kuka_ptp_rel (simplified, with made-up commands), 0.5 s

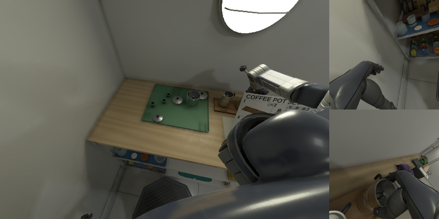R joints 88 89 -112 65 59 -62 86, 342 -726 918, 0 0 -100, -7 -100 0, 62, tips 16 7 124, 24 85 125, 6 84 125, -10 43 56, -22 42 51. L joints -35 -54 21 76 12 9 20, 140 362 602, 0 0 -100, -100 -10 0, 96, tips 15 12 123, 21 -106 124, 4 -106 125, -13 -107 122, -28 -104 102. Torso joints 605. Base. Camera 99 -33 1458, 55 -25 -80, -41 -91 0

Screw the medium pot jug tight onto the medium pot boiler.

R: PTP_REL {A1 3.03, A2 -1.09, A3 0.14, A4 1.40, A5 -0.48, A6 6.57, A7 -9.14}
R: GRIP(47.0)
L: PTP_REL {A1 0.13, A2 0.01, A3 -0.01, A4 0.11, A5 -0.05, A6 -0.10, A7 -0.09}
